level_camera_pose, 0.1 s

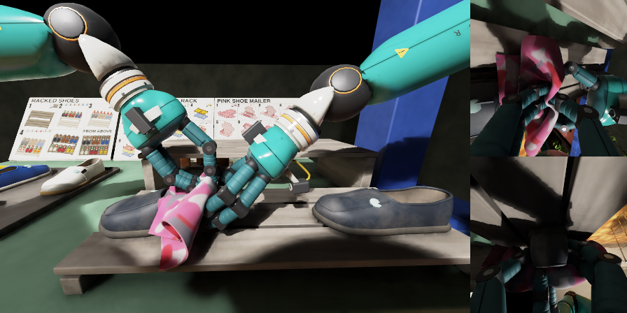R -36 135 234, -74 67 -3, 3 -1 -100, 47, tips 0 -32 145, 12 34 147, -12 31 146. L -46 105 246, 59 80 3, 80 -59 2, 0, tips 0 7 146, 12 -4 146, -12 -2 147. Base. Head 0 15. Camera 203, 0 26 97, 100 0 0
R491534309426567497503499400047t500500500i500500500m500500500 L489526311559580503580441502000t500500500i500500500m500500500 B500500500 E500500

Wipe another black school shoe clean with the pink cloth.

R491534309426567497503499400033t500525492i500479495m500480495 L482526311553585502585447503000t500473484i500519490m500521489
